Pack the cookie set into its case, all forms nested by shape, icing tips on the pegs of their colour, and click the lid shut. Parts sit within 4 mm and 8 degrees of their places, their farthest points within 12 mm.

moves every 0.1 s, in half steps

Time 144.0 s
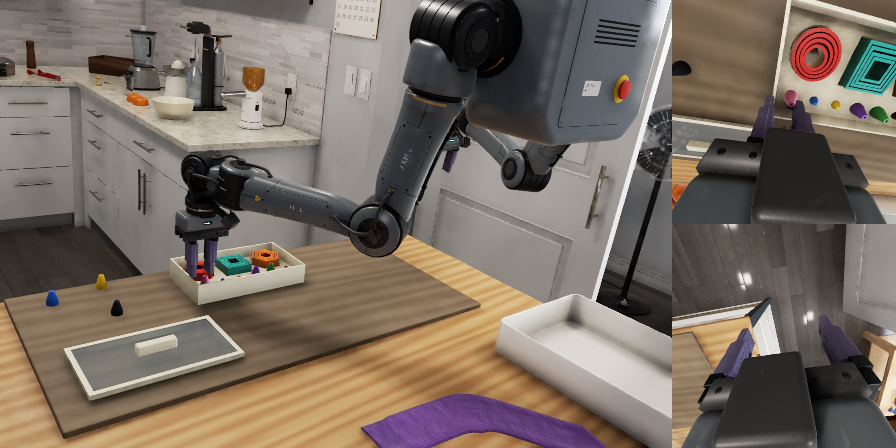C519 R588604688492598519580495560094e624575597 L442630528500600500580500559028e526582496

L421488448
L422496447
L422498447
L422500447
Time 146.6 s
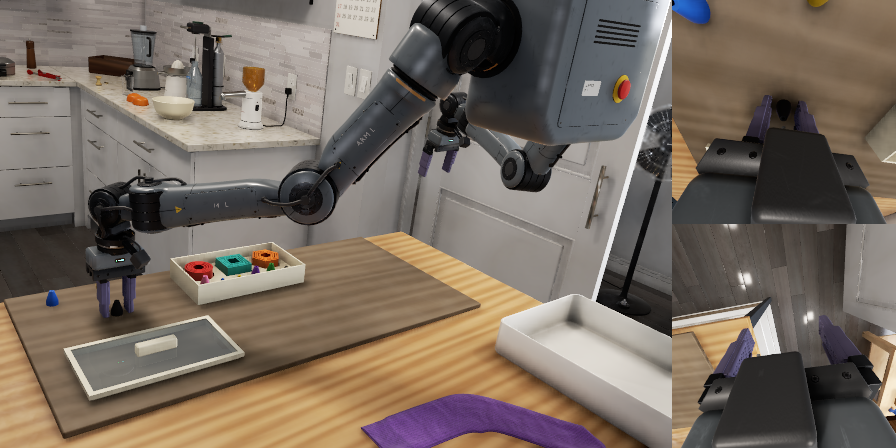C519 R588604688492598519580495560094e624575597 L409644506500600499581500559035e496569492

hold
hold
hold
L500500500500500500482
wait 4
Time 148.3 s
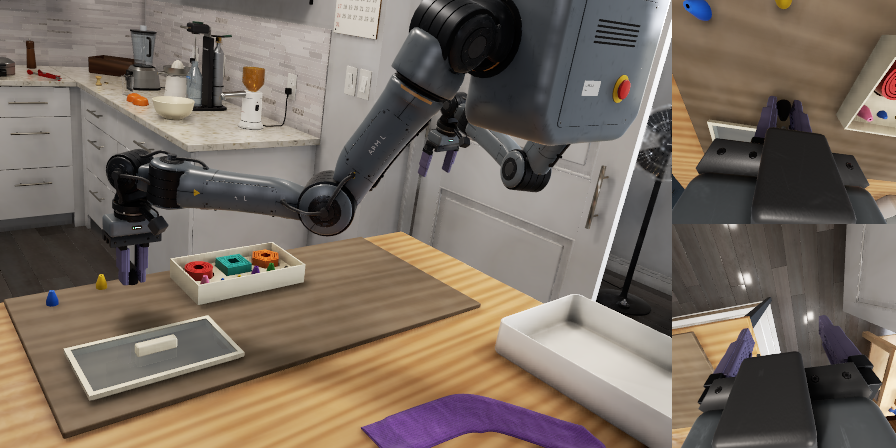C519 R588604688492598519580495560094e624575597 L417628512499600500581501559021e506575495

L585492560
L587500561
L585502560
L585502560
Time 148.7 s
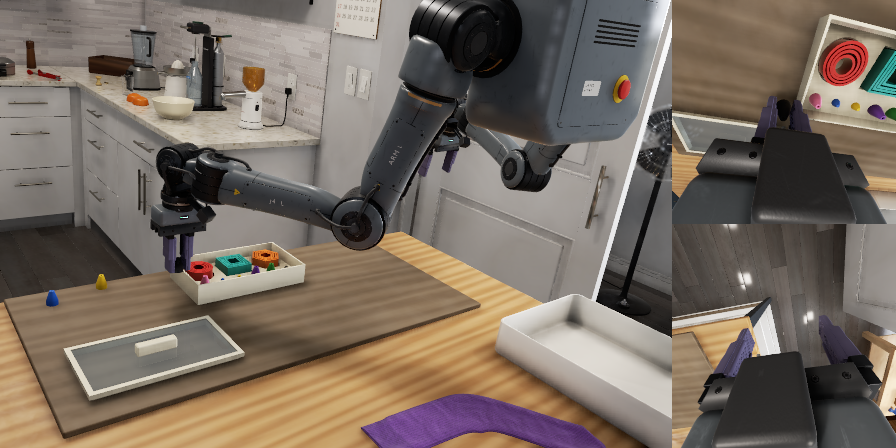C519 R588604688492598519580495560094e624575597 L436627525500600499581501559021e521581497

L585500560
L583500559
L583502559
L583502559
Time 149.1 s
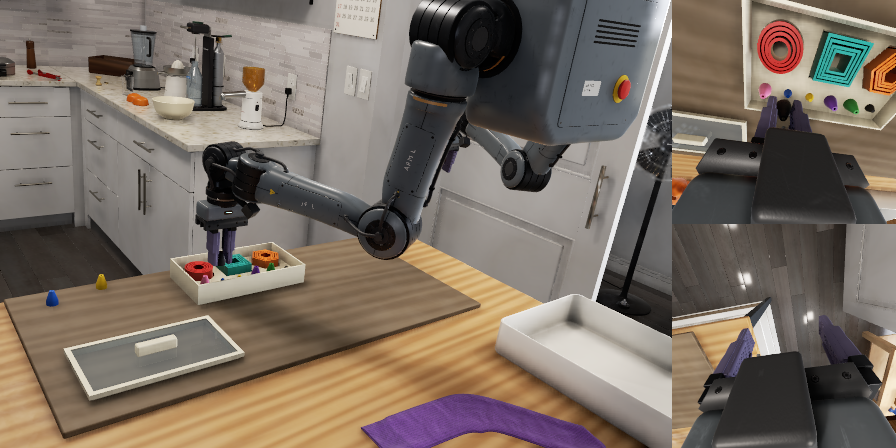C519 R588604688492598519580495560094e624575597 L455627538500600499581501559021e533583495

L583500559
L583500559
L582502561
L583504559
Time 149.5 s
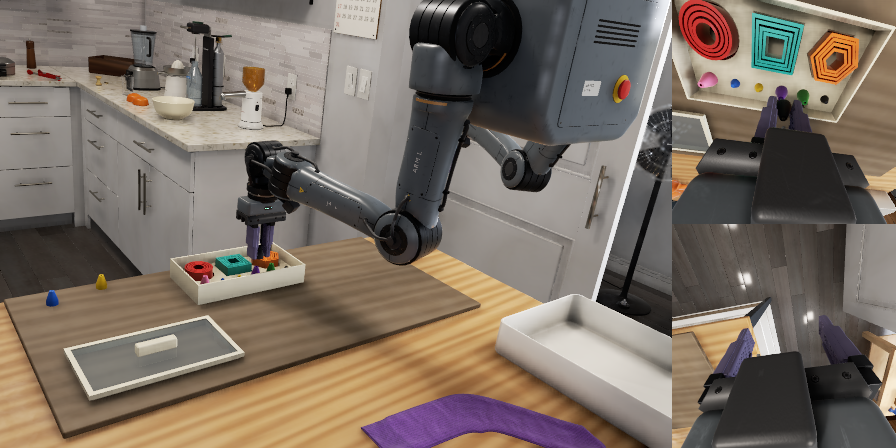C519 R588604688492598519580495560094e624575597 L473627552500600499581501559021e540584492

L573510553
L557518541
L535522524
L514522508
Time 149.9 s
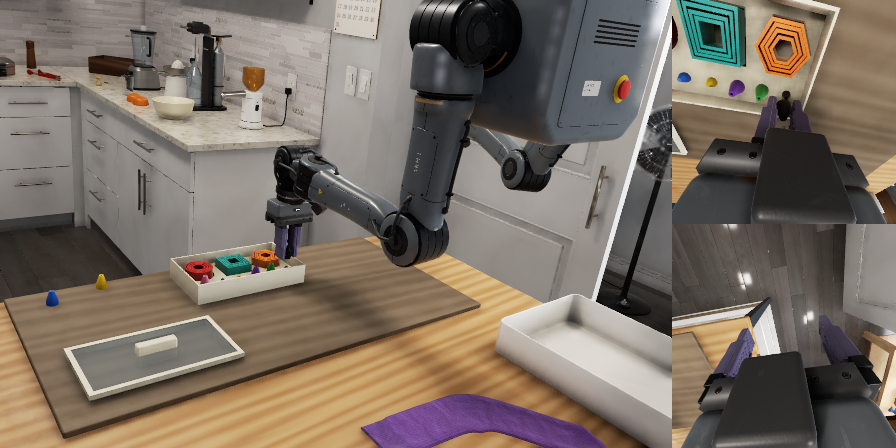C519 R588604688492598519580495560094e624575597 L486630561500600499581500559021e542584491

L502518501
L500512500
L500506500
hold
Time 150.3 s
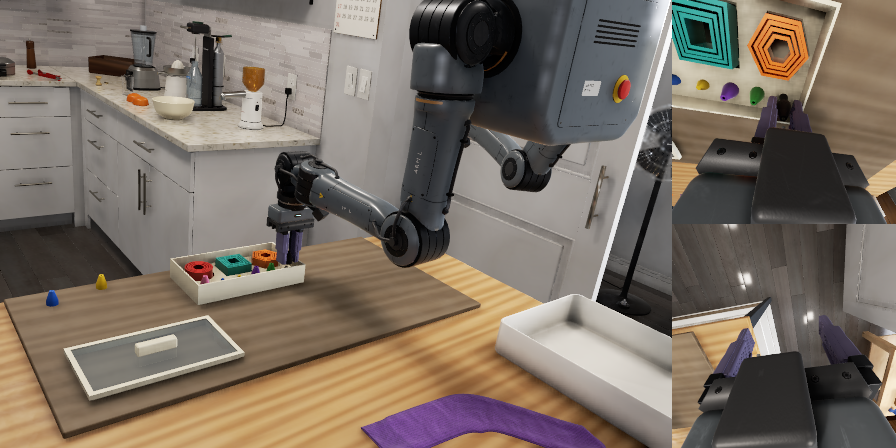C519 R588604688492598519580495560094e624575597 L487633561500600500581500559021e543584490

hold
L497506501
L497514501
L498518499
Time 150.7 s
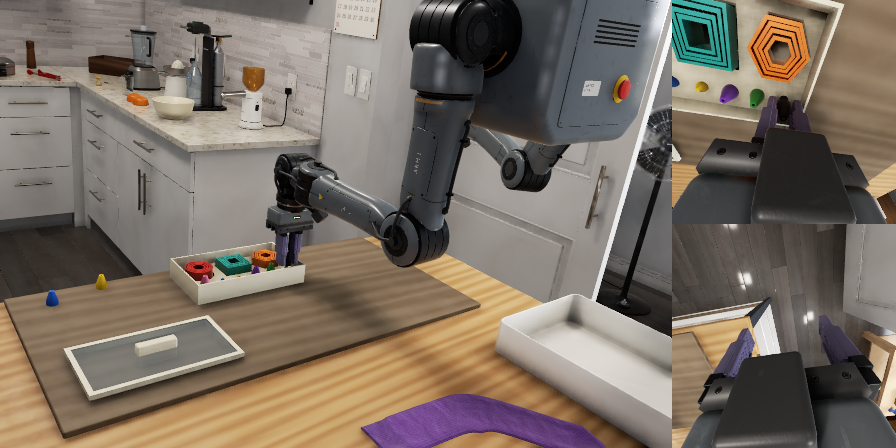C519 R588604688492598519580495560094e624575597 L486635561500600499581500559021e542584490

L500522500
L500520500
L500516500
hold
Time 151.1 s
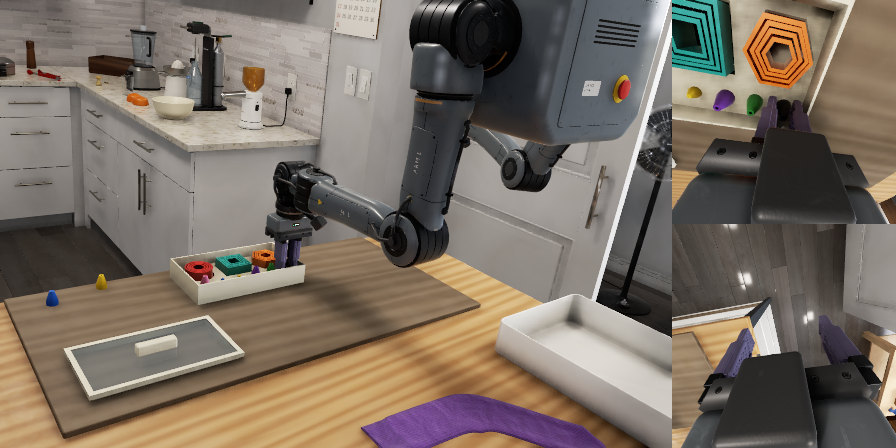C519 R588604688492598519580495560094e624575597 L486639561500600499581500559021e542584490

hold
L500502500502498501510
L500502500502498501506
L500502500500500500500
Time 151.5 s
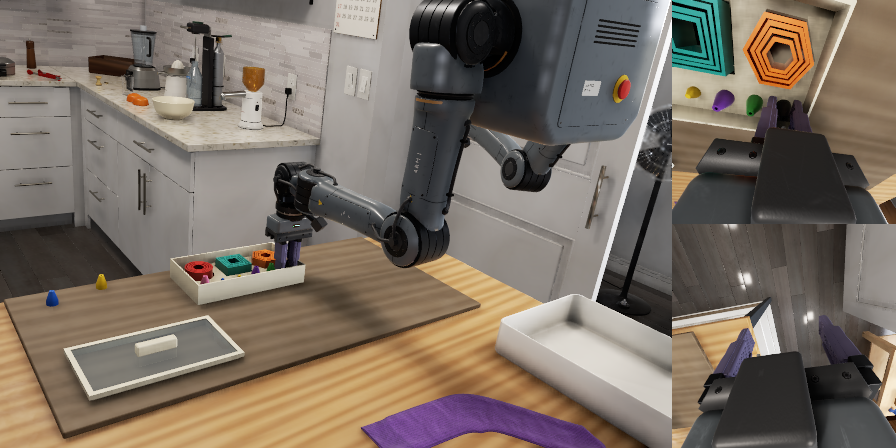C519 R588604688492598519580495560094e624575597 L486639561500600500580500560025e543584490

hold
hold
hold
hold
Le494500494
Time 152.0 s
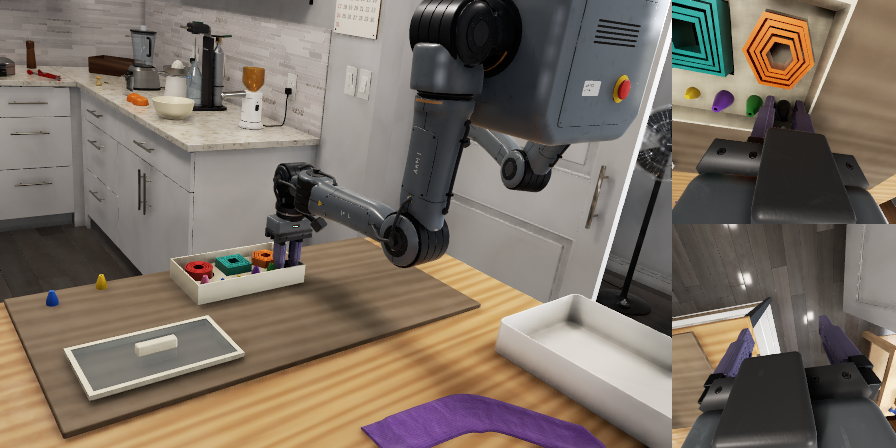C519 R588604688492598519580495560094e624575597 L486639561500600500581500559027e542584490

L500498500
L500494500
L502476501
L500454500
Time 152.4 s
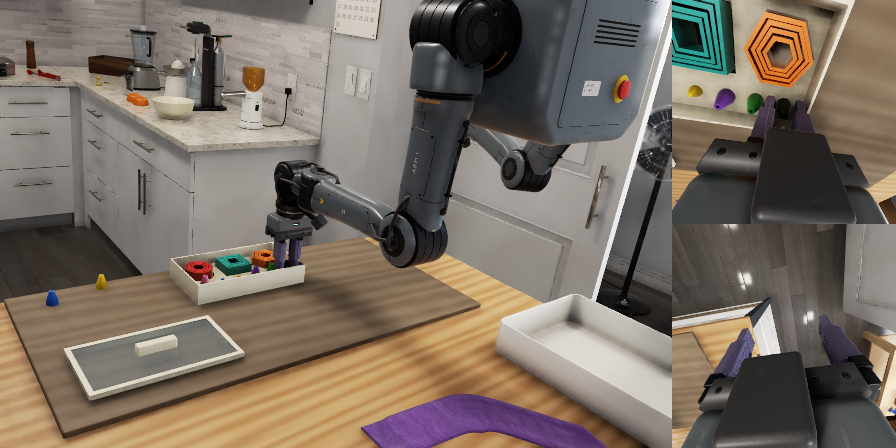C519 R588604688492598519580495560094e624575597 L486637561500600500581500559027e542584489

L492452497497512501500
L483462494494526501500
L464474487494536501500
L444482479494538501500e469498509
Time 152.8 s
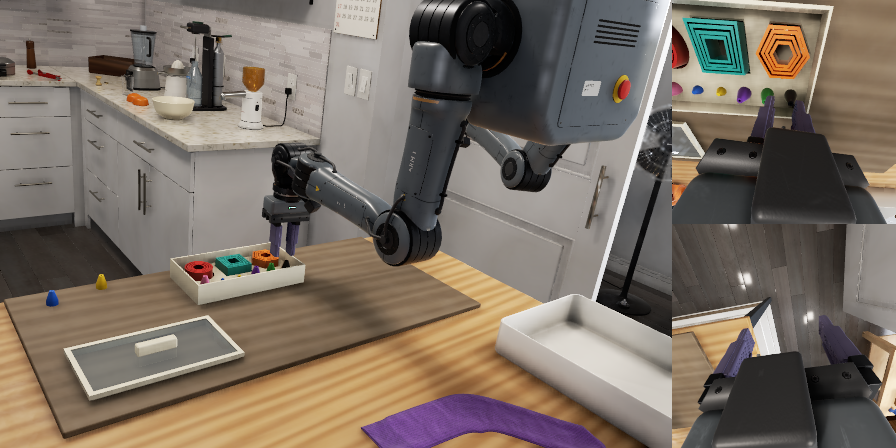C519 R588604688492598519580495560094e624575597 L482628559499600497589502545027e539584490

L429490477494536501500e461496509
L421494472493538500500
L420494473493538500500
L426498475494538501500
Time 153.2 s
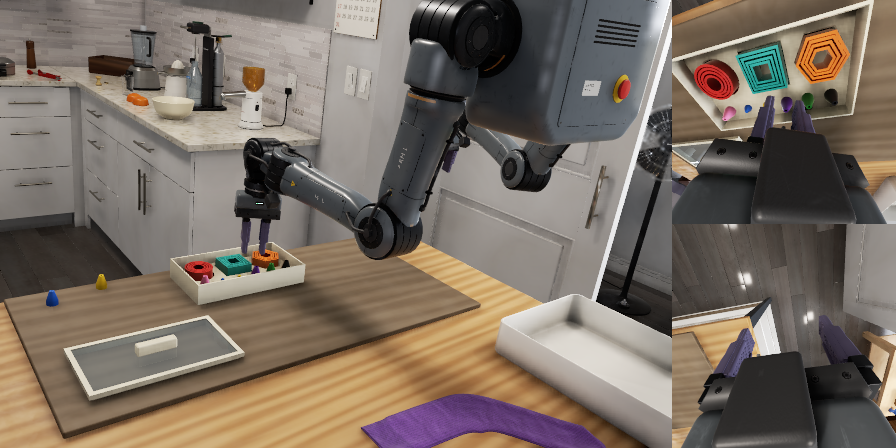C519 R588604688492598519580495560094e624575597 L465627554496600493598505518027e530583493

L428500476494538501500
L426502475494538501500
L427500478493538503500
L428498476493536503500
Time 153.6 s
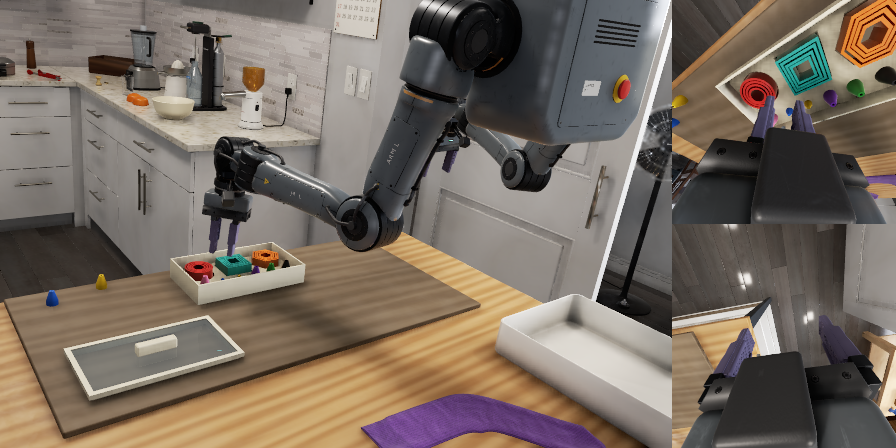C519 R588604688492598519580495560094e624575597 L449627549493599490599506488027e522581496

L428498476494536501500
L428500476494538501500
L428500476493538503500
L428498476495536504500
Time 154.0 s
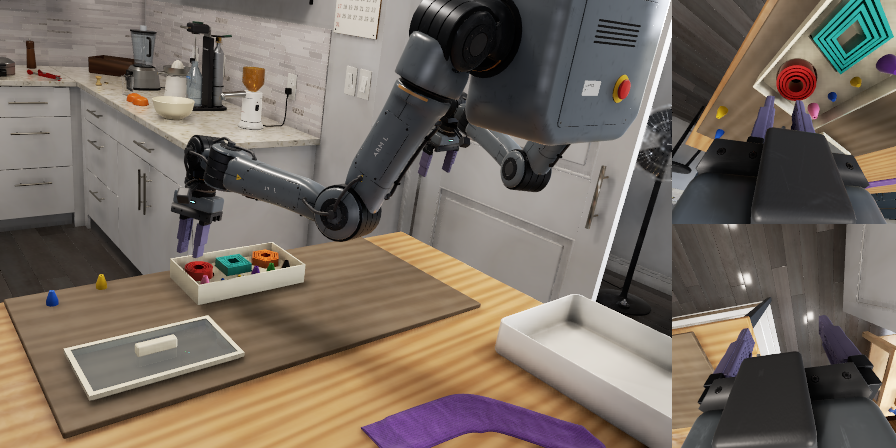C519 R588604688492598519580495560094e624575597 L433627543488599488591506460027e511577496

L428498476496536502500
L428500476494536501500
L427500478493538503500
L427498478493538503500
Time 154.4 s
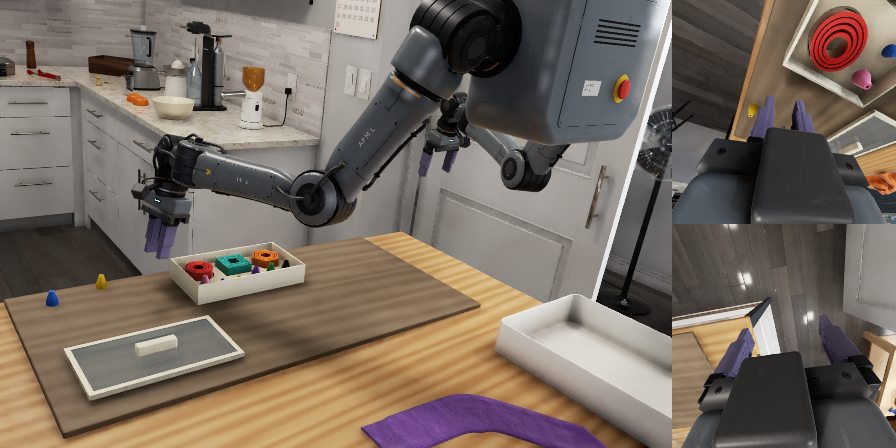C519 R588604688492598519580495560094e624575597 L417627538483598488576505435027e500572496

L425500477494536501500
L419502475494536501500
L425508477495538504500
L441516482495538504500
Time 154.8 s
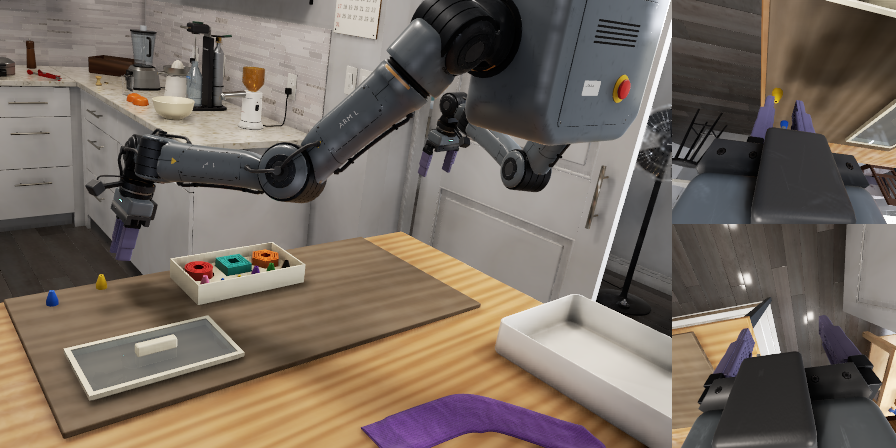C519 R588604688491598519580495560094e624575597 L400627533479597489554502416027e486562494

L465522488494532501500
L482522496496526500500
L493522500499516502500
L498520499499506502500
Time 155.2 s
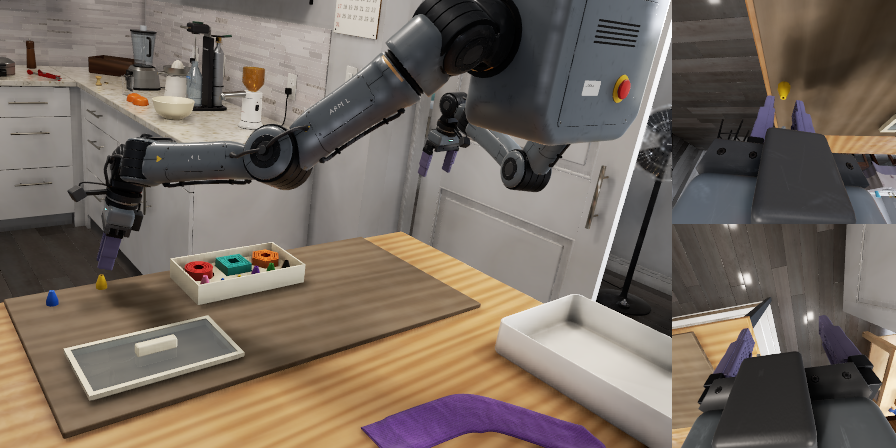C519 R588604688492598519580495560094e624575597 L394632532476597490537500407027e481557494

L501514498
hold
hold
hold
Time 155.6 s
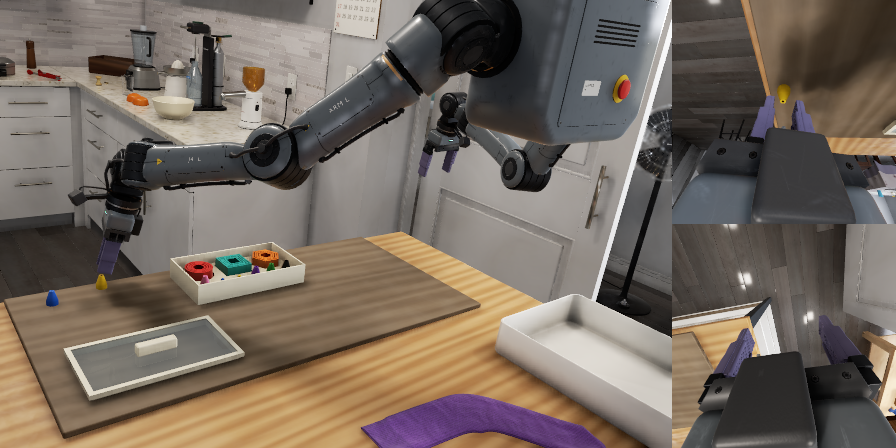C519 R588604688492598519580495560094e624575597 L394634531476596490536500407027e481556494

L493530500503500499507
L486554500
L488544500
L493524500
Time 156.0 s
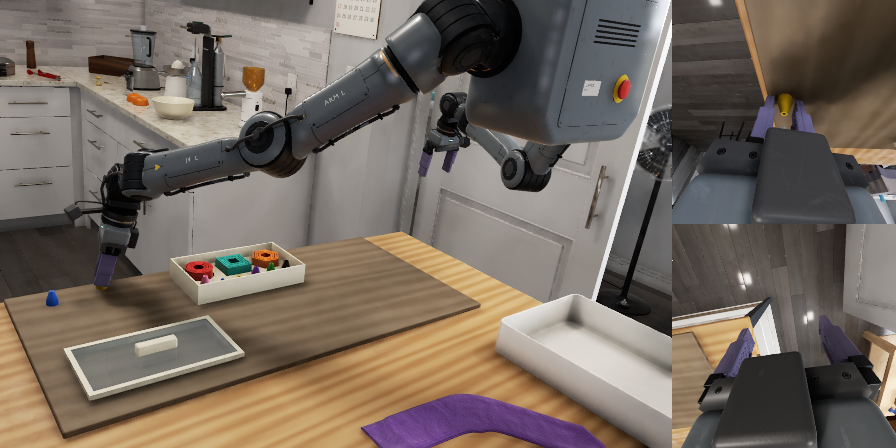C519 R588604688492598519580495560094e624575597 L392642531476597491537501407027e478552500

L497512498
hold
hold
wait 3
L500500500500502500482
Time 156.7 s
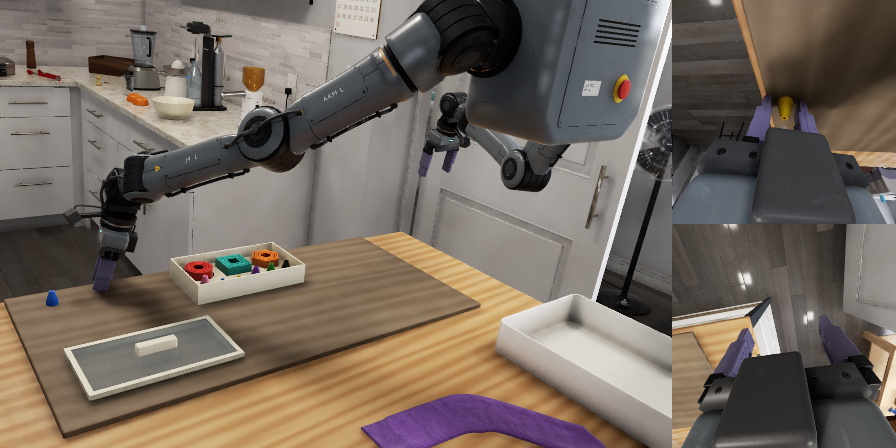C519 R588604688492598519580495560094e624575597 L392643531476597491536501407034e477551501

hold
L500500500500500500500
hold
L500500500
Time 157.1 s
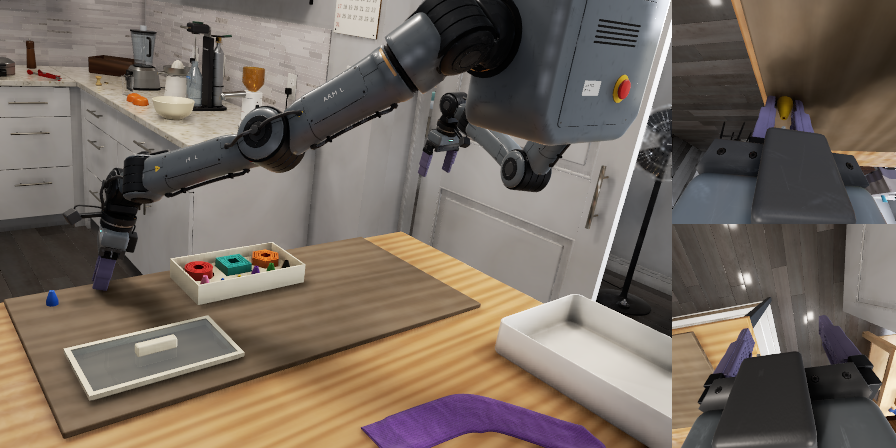C519 R588604688492598519580495560094e624575597 L392643531476597491536501407022e477551501

hold
L500498500
L500492500500500500494
L503476499500498500500
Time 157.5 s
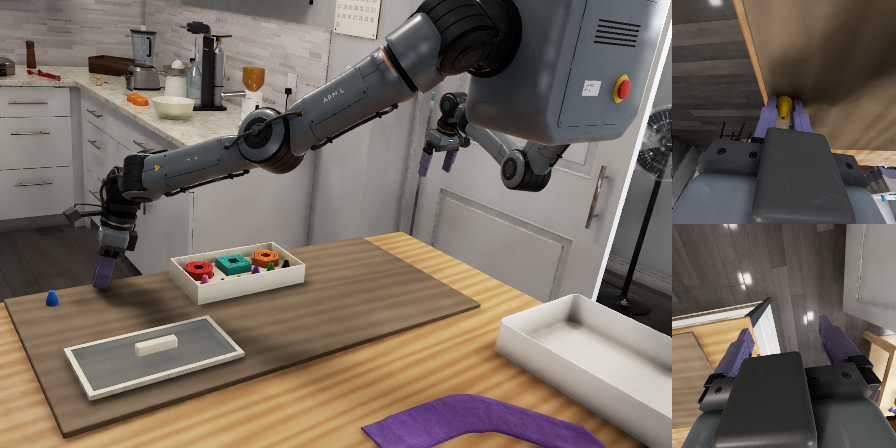C519 R588604688492598519580495560094e624575597 L392642531476597491536501407022e478551501

L506452501500496500500
L523436505500494500500e531540463
L549432509500490500500
L575448512499488497500
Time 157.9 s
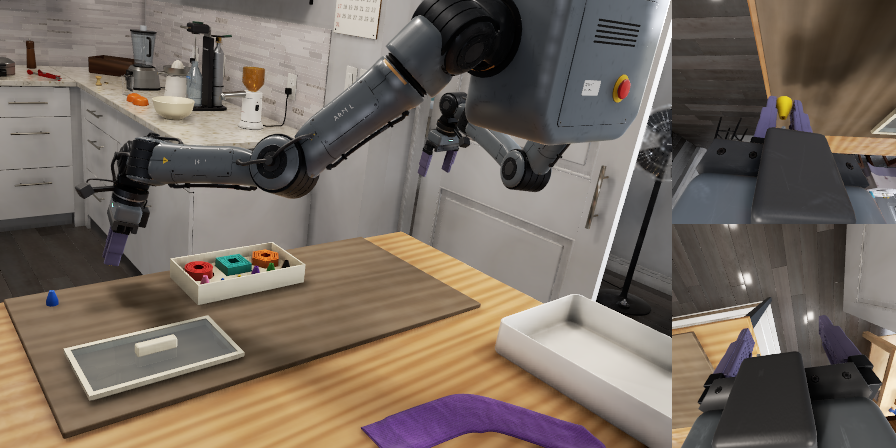C519 R588604688492598519580495560094e624575597 L399628533476597490542501409022e484560493

L591472512498490499500
L599492515498490499500
L604502518499490497500
L603502520501490498500
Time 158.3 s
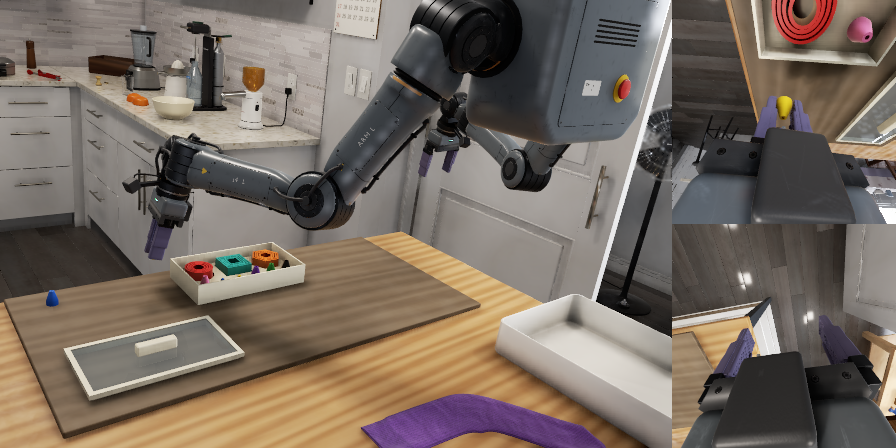C519 R588604688492598519580495560094e624575597 L421626536477597488548501412022e501572490

L602502519500490500500
L603504517498492499500
L602504519498492499500
L602504519501492498500
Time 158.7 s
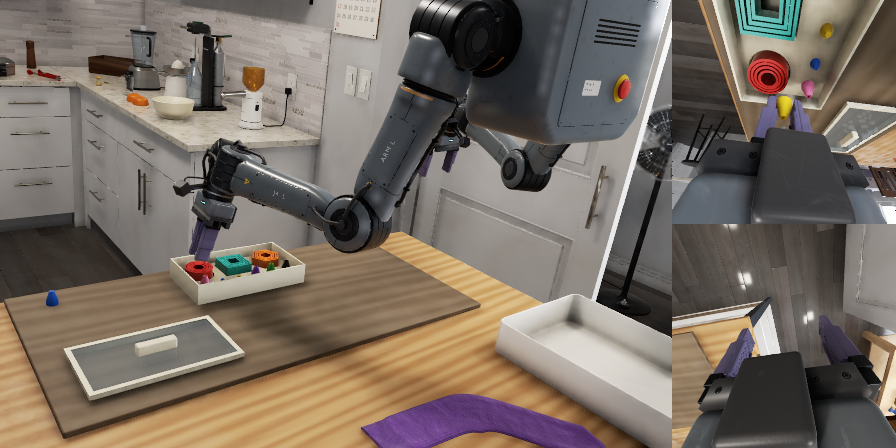C519 R588604688492598519580495560094e624575597 L443626540477596486554500416022e517580488

L600504518501492498500
L589510516498492499500
L568520512498492499500
L540524508500494500500
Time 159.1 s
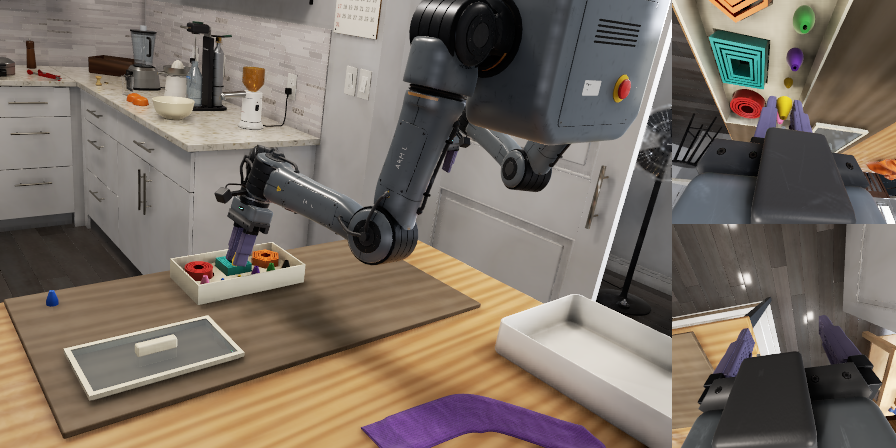C519 R588604688492598519580495560094e624575597 L461629543479596484559500419022e528583484

L515522502
L503518499
L500512500
L500508500
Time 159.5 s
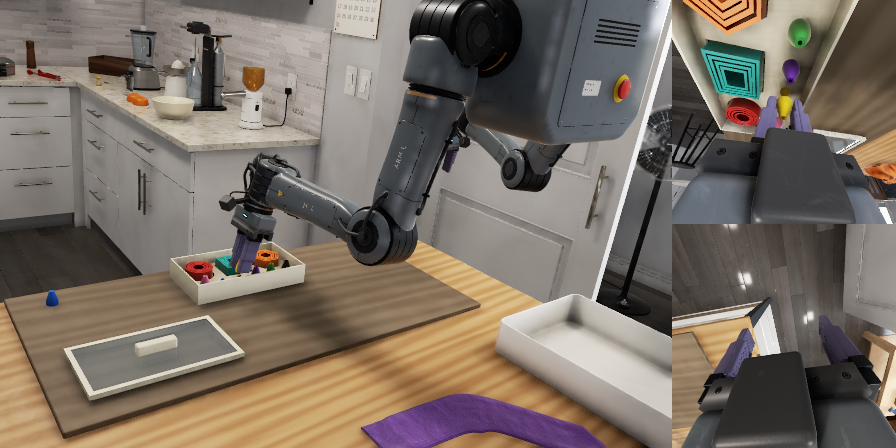C519 R588604688492598519580495560094e624575597 L462632543479596484559500419022e527582482

hold
hold
hold
L497504501
L496510500
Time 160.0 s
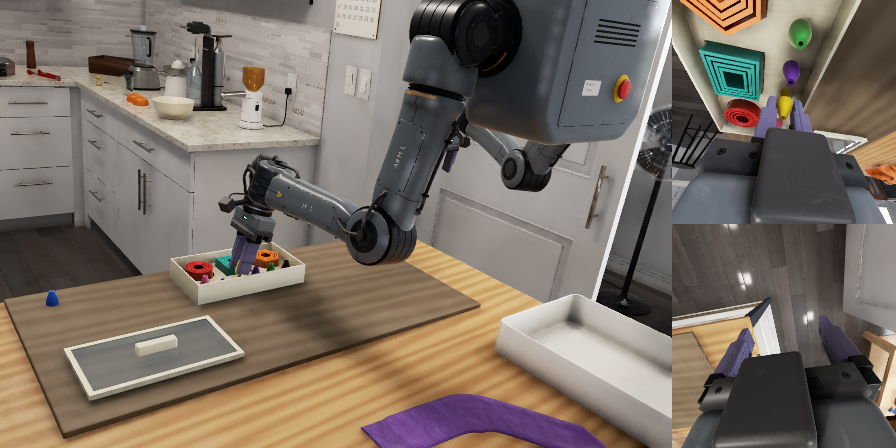C519 R588604688492598519580495560094e624575597 L462633543479596484559500419022e527582482

L498518499
L501522498
L501520498
L498516499
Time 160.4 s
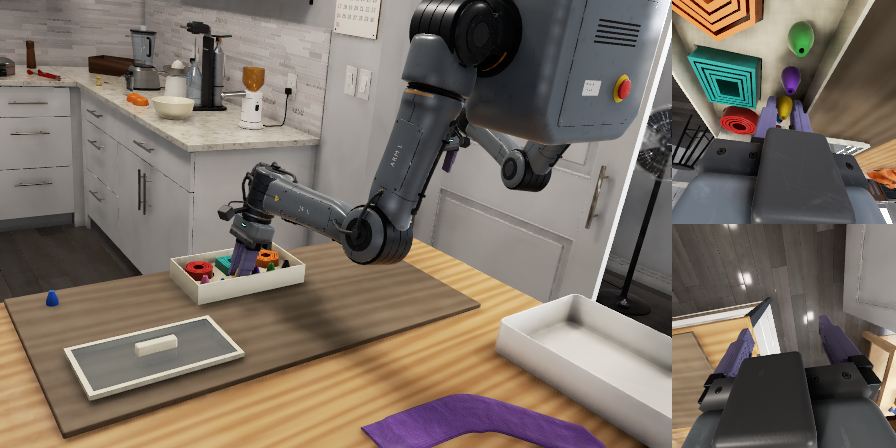C519 R588604688492598519580495560094e624575597 L462638542479596484559500419022e525582480

hold
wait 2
L500500500500500500510
L500500500500500500508
hold
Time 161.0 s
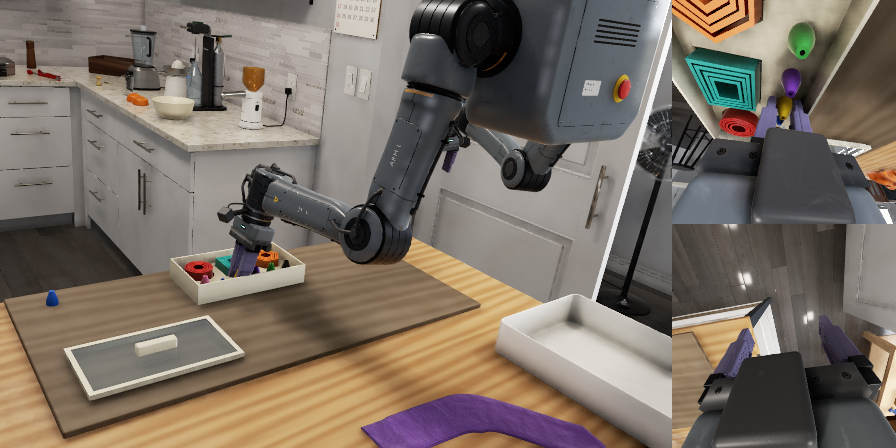C519 R588604688492598519580495560094e624575597 L461638542479596485559500419024e524582480

hold
L500498500
L500496500
L500482500
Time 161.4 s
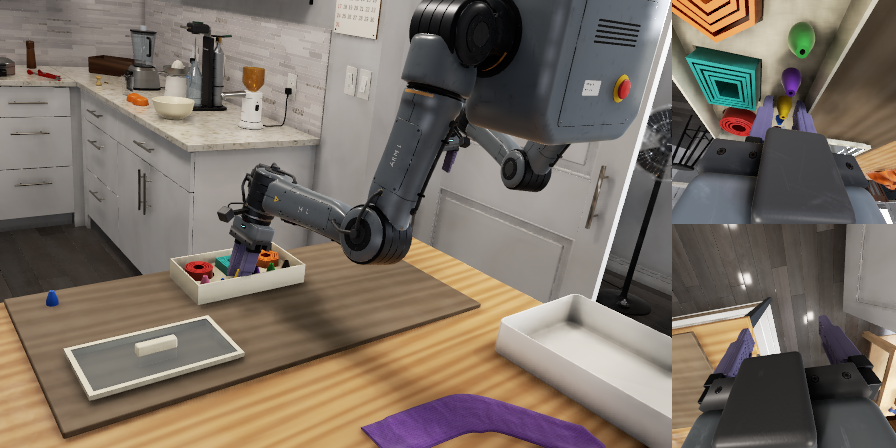C519 R588604688492598519580495560094e624575597 L461638542479596484559500419030e524582480

L500462500
L482448496499506502500
L448442482497514505500
L419454468496518507500
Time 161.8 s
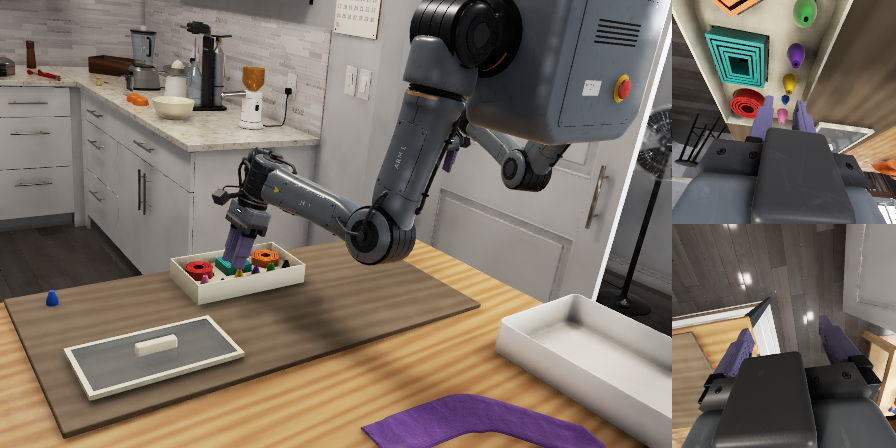C519 R588604688492598519580495560094e624575597 L456628541476596485555500416030e526582483

L402476460497518508500
L397494457497516508500
L394498457497516508500
L394498457499516506500
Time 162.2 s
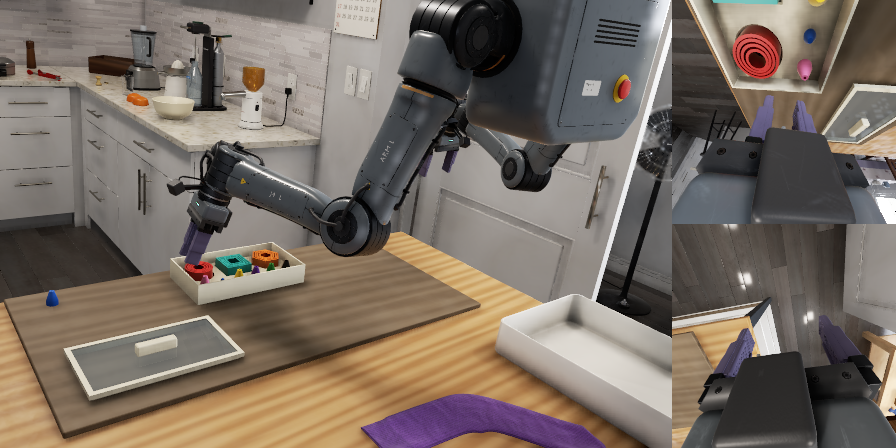C519 R588604688492598519580495560094e624575597 L434625532469594486543501410030e514578480

L396498459499516506500
L396498459497516508500
L396498459497518508500e434458470
L394498457497518508500e437456477
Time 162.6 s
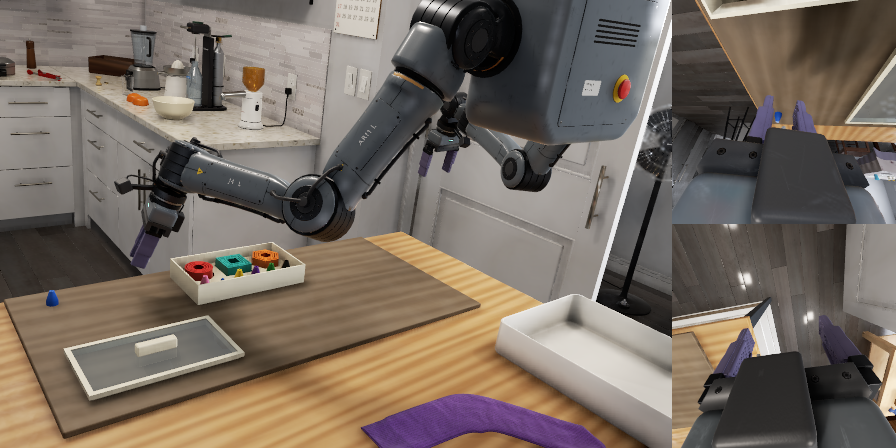C519 R588604688492598519580495560094e624575597 L410624522463592489531501405030e498570475

L398498460497516508500
L398502460497516508500
L398508460499516506500
L412522466499516506500
